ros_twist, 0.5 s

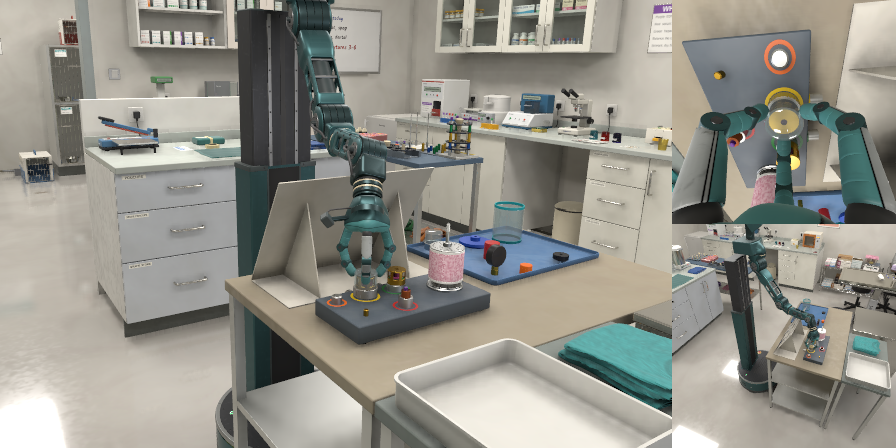R 604 -198 94, 0 0 -100, -80 60 0, 44, tips 0 -30 153, 26 15 153, -28 16 153. Base. Camera 1515 -916 508, -79 56 -26, 57 82 1

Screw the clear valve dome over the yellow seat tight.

twist: {linear: {x: 0.000, y: 0.000, z: 0.000}, angular: {x: 0.00, y: 0.00, z: -1.21}}
gripper: {position: 0.029}
thumb: {thumb_x: 0.000, thumb_y: -0.001, thumb_z: 0.000}
index: {index_x: 0.001, index_y: 0.003, index_z: 0.000}
middle: {middle_x: -0.002, middle_y: 0.001, middle_z: 0.001}
cmd_vel: {linear: {x: 0.000, y: 0.000}, angular: {z: 0.000}}
